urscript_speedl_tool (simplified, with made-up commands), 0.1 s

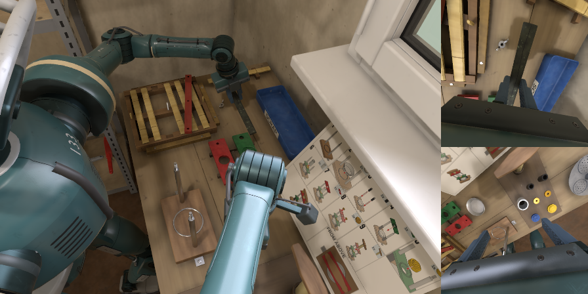R 57 573 226, 0 100 0, -2 0 -100, 110. L 61 749 771, 22 97 7, 92 -23 31, 21. Base. Camera 845, 1 80 60, 100 -1 0

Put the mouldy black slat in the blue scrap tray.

right: speedl(in_tool([0.000, 0.000, 0.000, 0.00, 0.00, 0.00]), a=5)
right: rq_move(0)
left: speedl(in_tool([-0.081, 0.164, 0.053, -0.17, 0.02, 0.04]), a=5)
left: rq_move(255)
set_base([0.000, 0.000, 0.00])
